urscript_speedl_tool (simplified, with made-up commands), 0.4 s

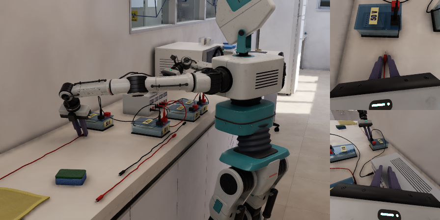R -64 482 2171, -73 50 -46, -53 0 85, 20. L -376 602 1757, 11 87 49, 98 0 -21, 20. Base. Camera 1538, 0 27 96, 100 -1 0

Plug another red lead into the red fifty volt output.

right: speedl(in_tool([0.000, 0.000, 0.000, 0.00, 0.00, 0.00]), a=5)
right: rq_move(215)
left: speedl(in_tool([0.000, 0.000, 0.000, 0.00, 0.00, 0.00]), a=5)
left: rq_move(255)
set_base([0.000, 0.000, 0.000])
